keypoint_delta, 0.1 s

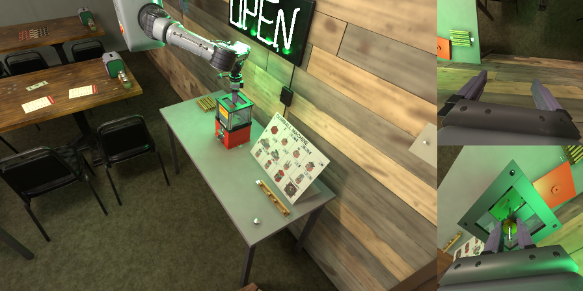R 89 822 1232, 0 100 0, 5 0 100, 30. L -247 560 1975, 0 100 0, -41 0 91, 94. Base. Camera 1854, 0 70 72, 100 0 0

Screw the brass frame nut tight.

R500501500500500486500500514 L500500500 B500500500
